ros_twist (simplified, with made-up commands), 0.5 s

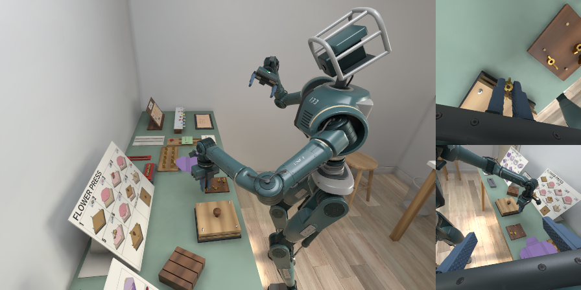R 338 -141 432, 11 87 -47, 92 9 39, 110. L 504 260 90, 0 0 -100, -71 -71 0, 13. Base. Camera 300 993 754, 18 -84 -51, -97 -24 5

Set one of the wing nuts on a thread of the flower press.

right_twist: {linear: {x: 0.000, y: 0.000, z: 0.000}, angular: {x: 0.00, y: 0.00, z: 0.00}}
right_gripper: {position: 0.110}
left_twist: {linear: {x: -0.007, y: 0.127, z: 0.014}, angular: {x: 0.00, y: 0.00, z: 0.00}}
left_gripper: {position: 0.000}
cmd_vel: {linear: {x: 0.000, y: 0.000}, angular: {z: 0.000}}
